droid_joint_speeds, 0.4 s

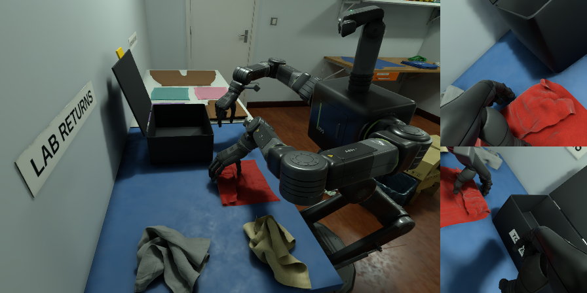R joints 134 85 -121 128 88 -56 13, 415 -291 112, -1 0 -100, 85 53 0, 36, tips 15 11 124, 15 82 126, 7 43 74, -10 40 66, -22 39 59. L joints 97 15 -99 111 48 -87 98, 466 -29 26, 0 1 -100, -100 3 0, 86, tips 15 4 124, 21 -97 125, 4 -98 126, -13 -98 122, -28 -98 106. Torso joints 188. Base. Camera 643 629 577, -19 -82 -53, -98 19 5

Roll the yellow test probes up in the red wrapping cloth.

[0.00, 0.00, 0.00, 0.00, 0.00, 0.00, 0.00, 0.62, 0.000, 0.000, 0.000, 0.000, 0.000, 0.000, 0.000, 0.000, 0.000, 0.000, 0.000, 0.000, 0.000, 0.000, 0.000, -0.02, 0.00, -0.02, -0.01, -0.03, 0.01, 0.01, 0.11, 0.000, 0.000, 0.000, 0.000, 0.000, 0.000, 0.000, 0.000, 0.000, 0.000, 0.000, 0.000, 0.000, 0.000, 0.000, 0.000, 0.000, 0.000, 0.000]
